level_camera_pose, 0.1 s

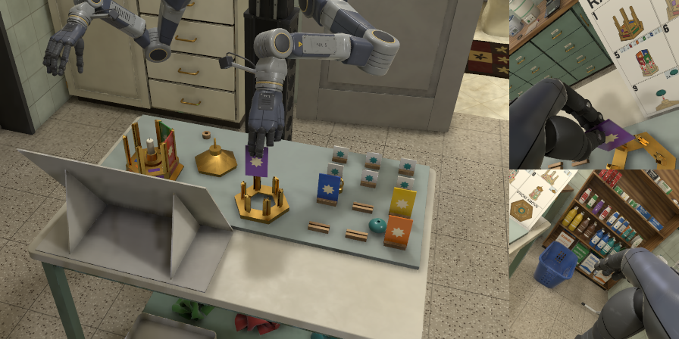R -531 809 1459, -11 90 -41, -23 -43 -87, 96, tips 15 -12 123, 21 106 124, 4 106 125, -13 107 122, -28 104 102. L 9 772 1029, -5 100 -3, 10 3 99, 0, tips 15 -41 124, 23 -52 126, 6 -53 124, -10 -41 56, -22 -42 51. Base. Camera 1813, 0 63 78, 100 -1 0
R367702615489590459477457413096t500500500i500500500m500500500r500500500l500500500 L502693507495600497510503599000t500500500i500500500m500500500r500500500l500500500 B500500500

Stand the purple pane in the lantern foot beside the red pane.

L490690512495600497504504600000t508453467i493526485m498522485r499498499
